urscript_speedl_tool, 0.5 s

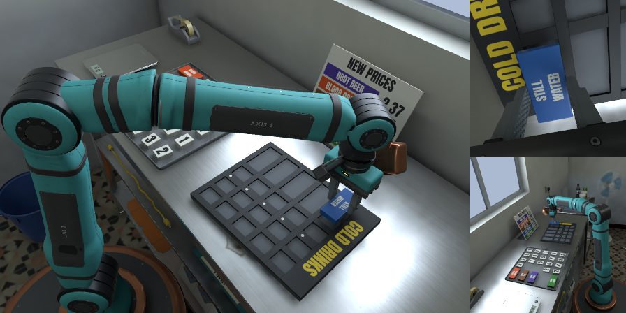R 236 669 535, 0 100 0, -67 0 74, 43. Camera 730, 0 70 71, 100 0 0

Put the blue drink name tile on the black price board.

speedl(in_tool([-0.002, 0.001, 0.034, 0.00, 0.00, 0.00]), a=5)
rq_move(179)
